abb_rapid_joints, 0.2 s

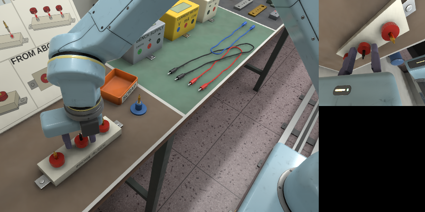R joints -2 43 37 105 -48 51 -109, 508 229 48, 0 1 -100, -46 -89 -1, 37. Torso joints 463. Camera 232 410 490, 37 -58 -72, -78 -62 11
MoveAbsJ [-1.6,42.6,36.6,105.5,-48.4,50.8,-108.7], vmax, fine, tool0;
g_MoveTo 37.3;
Set_torso [462.6];

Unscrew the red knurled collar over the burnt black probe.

MoveAbsJ [-6.4,40.4,30.4,106.3,-41.8,47.6,-85.3], vmax, fine, tool0;
